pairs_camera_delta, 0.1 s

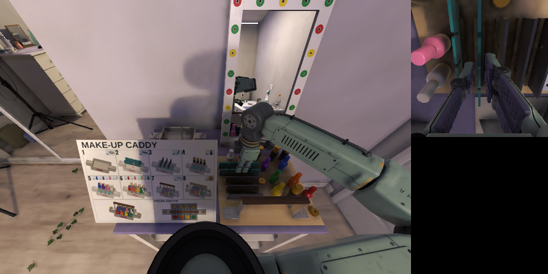R 146 119 558, 0 72 69, 0 69 -72, 15. Base. Camera 554, 0 -72 -70

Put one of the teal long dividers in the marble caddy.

position x=-1 y=+12 z=+12 | base forward=+0 left=+0 turn_left=+0.0
